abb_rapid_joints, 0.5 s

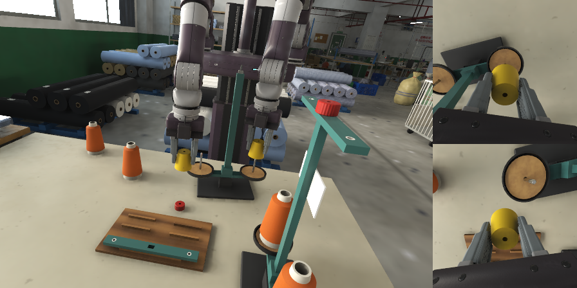R joints -9 62 20 62 0 35 1, 545 -112 135, 0 0 -100, -15 99 0, 42. L joints -14 42 31 85 0 21 0, 449 93 159, 0 0 -100, 24 97 0, 41. Torso joints 832. Base. Camera 1124 21 460, -91 -7 -42, -13 99 10
T_ROB_R: MoveAbsJ [-9.1,61.6,20.2,62.4,-0.3,35.4,0.7], vmax, fine, tool0;
T_ROB_R: g_MoveTo 42.2;
T_ROB_L: MoveAbsJ [-13.9,42.3,31.5,85.3,-0.5,20.8,0.3], vmax, fine, tool0;
T_ROB_L: g_MoveTo 40.7;
Set_torso [832.0];
Set_base [0.0,0.0,0.0];

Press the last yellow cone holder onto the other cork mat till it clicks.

T_ROB_R: g_MoveTo 32.3;
T_ROB_L: MoveAbsJ [-13.9,43.8,31.8,84.4,-0.5,19.8,0.3], vmax, fine, tool0;
T_ROB_L: g_MoveTo 31.0;
Set_base [-0.1,0.1,0.0];
